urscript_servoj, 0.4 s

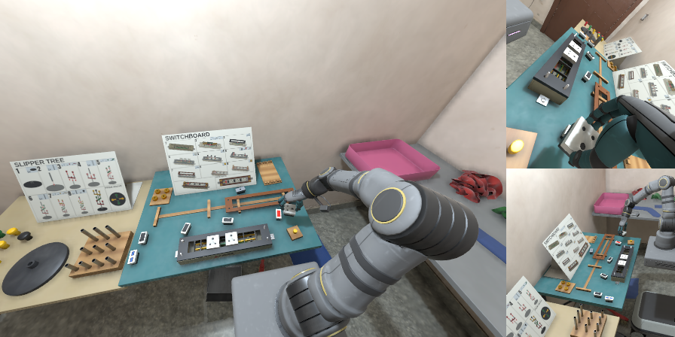R joints 82 20 55 123 26 52 -114, 371 -70 100, 0 0 -100, 37 93 0, 41, tips 12 13 105, 18 66 105, 4 66 105. Torso joints 518. Base. Head -10 44. Camera 20 144 694, 71 -12 -69, -17 -98 0
servoj([1.4243, 0.3573, 0.9535, 2.1478, 0.4491, 0.9091, -1.9888])
rq_move(126)
set_thumb([0.012, 0.013, 0.105])
set_index([0.018, 0.066, 0.105])
set_middle([0.004, 0.066, 0.105])
set_torso([0.518])
set_base([0.000, 0.000, 0.0000])
set_head([-0.1735, 0.7664])

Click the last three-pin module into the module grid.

servoj([1.2401, 0.4549, 1.0676, 2.0417, 0.1727, 1.2110, -2.1642])
rq_move(173)
set_thumb([0.015, 0.047, 0.093])
set_index([0.017, 0.041, 0.098])
set_middle([0.004, 0.053, 0.101])
